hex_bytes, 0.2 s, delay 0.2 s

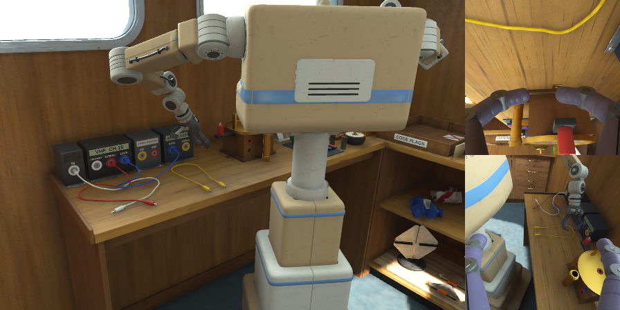R 313 111 1329, -82 44 -36, -44 -11 89, 126, tips 0 -74 146, 0 74 147. L -104 473 1361, 42 85 32, -61 0 79, 27, tips 0 22 130, 0 -22 131. Base. Camera 562, 1 35 94, 100 -2 0

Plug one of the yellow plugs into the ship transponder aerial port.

8008008008008008000008008008008008008008197747F58F5806981C91800800800800800800800800800
